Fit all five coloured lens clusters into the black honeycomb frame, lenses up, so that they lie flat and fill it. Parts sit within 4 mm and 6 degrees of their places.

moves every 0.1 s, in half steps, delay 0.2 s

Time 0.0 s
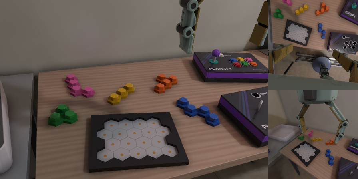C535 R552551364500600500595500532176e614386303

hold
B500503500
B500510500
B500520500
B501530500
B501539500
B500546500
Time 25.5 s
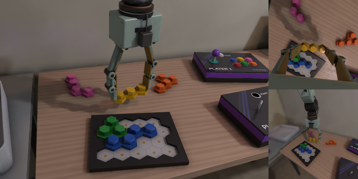C535 R506603393499600502590500544114e539423326

R523530441495534497500
R510538471496514500500
R502534492
R501518498498500499500
R500506500
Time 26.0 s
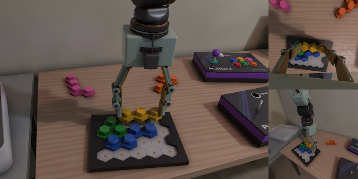C535 R512610377500600500599500513114e538422326

hold
R500500500
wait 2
R500502500
R500506500
R500510500500502500500
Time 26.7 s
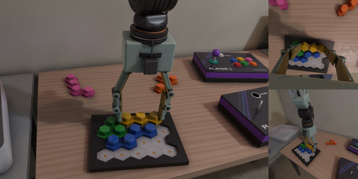C535 R512611377500600500599500513114e538423326

R500510500
R500510500
R500512500
R500510500
hold
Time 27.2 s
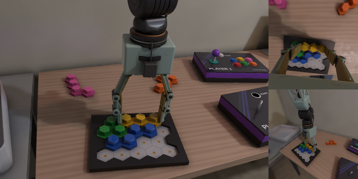C535 R512614377500600500599500512114e537425327

hold
R500502500
hold
hold
R500502500500500500510
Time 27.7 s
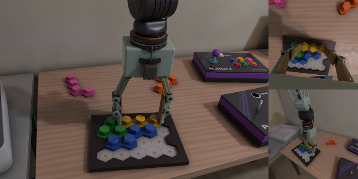C535 R512615377500600500599500512114e537426328

R500502500500500500504
hold
hold
hold
R500500500
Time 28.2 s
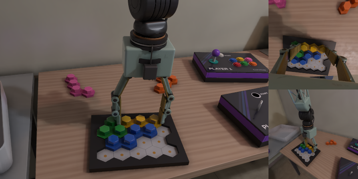C535 R512615377499600500599501512118e537426328

hold
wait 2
R500474500
R496446502
R478434517500510500500
R455446538498522499513
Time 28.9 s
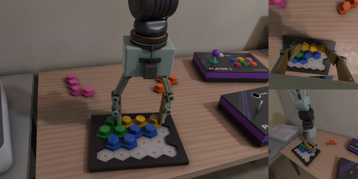C535 R512611377500600500599500512118e539422325

R435470552498530499500
R425488561500538500500
R422500563500540500500
R422502563500540500500
R422502563502540501500
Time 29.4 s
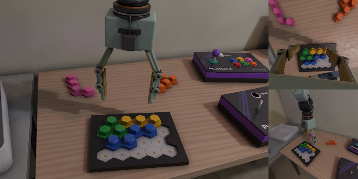C535 R497601389500600499599499486131e532426325

R421502565503542502500
R421502565505542503500
R419502564505540503500
R421504565503540502500
R421504565502540504500
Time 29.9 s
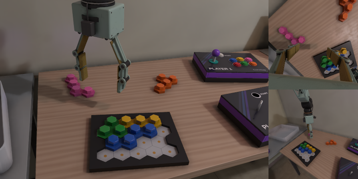C535 R475601406502600499586498449131e522443330

R421506565504540505500
R424510562505540503500
R436520551505540503500
R452530539505540503500
R475528523505530503500
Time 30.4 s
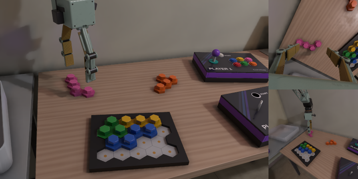C535 R455602423502600498560497420131e512468337

R489522510504518505500
R499510502502508504500
hold
R500502500502500501500
R500500500
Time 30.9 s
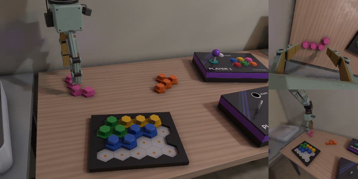C535 R450607427501600499543499410131e511474338

R500504500
R500524500
R500542500500502500500
R500544500
R501532498
